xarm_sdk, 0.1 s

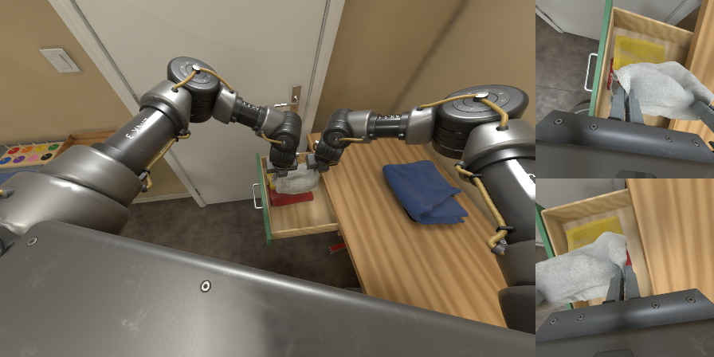R 606 -90 940, 36 0 -93, 30 -95 11, 5. L 553 56 941, 35 5 -94, 32 -95 7, 5. Base. Head 12 56. Camera 120 15 1532, 55 12 -83, 21 -98 0
right.set_servo_cartesian([606.0, -90.3, 940.3, 173.0, -19.9, 20.0])
right.set_gripper_position(37)
left.set_servo_cartesian([553.3, 55.9, 941.0, 175.9, -20.0, 20.0])
left.set_gripper_position(37)
base.move(0.0, 0.0, 0.0)
head.move(12.0, 56.1)

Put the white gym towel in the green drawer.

right.set_servo_cartesian([618.1, -88.8, 916.0, 172.8, -25.8, 20.0])
right.set_gripper_position(0)
left.set_servo_cartesian([566.3, 59.2, 916.6, 176.2, -25.6, 19.9])
left.set_gripper_position(0)
base.move(-0.2, 0.0, 0.0)
head.move(12.1, 55.9)
